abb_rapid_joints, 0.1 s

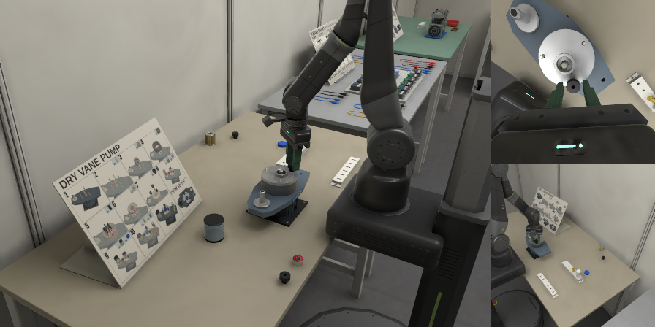R joints -16 21 127 0 32 -33, 326 10 150, 1 0 -100, 75 -66 0, 37. Torso joints 525. Base. Camera -133 1116 799, 43 -76 -48, -87 -50 1
MoveAbsJ [-16.2,20.9,126.8,0.2,31.9,-32.5], vmax, fine, tool0;
g_MoveTo 37.2;
Set_torso [524.9];
Set_base [0.0,0.0,0.0];

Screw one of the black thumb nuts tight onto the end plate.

MoveAbsJ [-16.1,21.0,126.6,0.4,32.0,-59.3], vmax, fine, tool0;
g_MoveTo 15.2;
